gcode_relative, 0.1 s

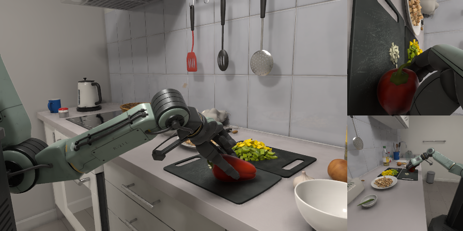R 67 -595 957, -18 -65 -74, 95 -32 5, 63, tips 20 15 148, 31 98 150, 8 97 149, -13 51 67. Camera -528 -320 1228, 96 -20 -20, -21 -98 -4

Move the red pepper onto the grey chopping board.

G91 G1 X0.0 Y0.0 Z0.0 A0.0 B0.0 C0.0 S77.3
M100 (thumb) -1.1 1.4 0.0
M100 (index) 1.0 -2.2 0.0
M100 (ring) 0.0 -0.3 2.4
